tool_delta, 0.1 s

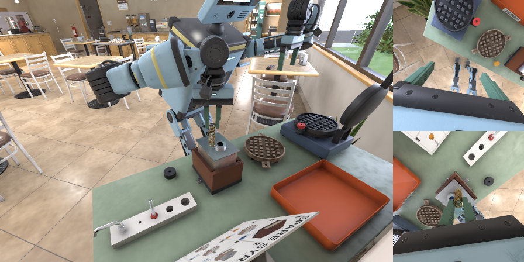R 40 283 477, 0 100 -1, -100 0 5, 21. L 403 197 838, 1 100 0, -75 1 -66, 110. Base. Camera 555, -2 54 84, 100 3 0

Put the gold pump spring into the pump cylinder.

R477474502500500500479 L500500500
